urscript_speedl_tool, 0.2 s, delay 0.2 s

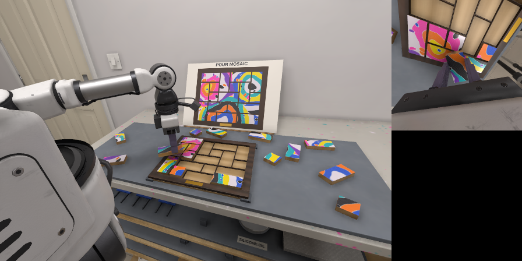R -102 316 499, -1 100 -1, 20 0 -98, 37. Base. Camera 389, -4 47 88, 100 9 0

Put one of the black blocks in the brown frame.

speedl(in_tool([0.101, 0.055, 0.027, 0.02, -0.03, 0.78]), a=5)
rq_move(191)
set_base([0.000, 0.000, 0.00])
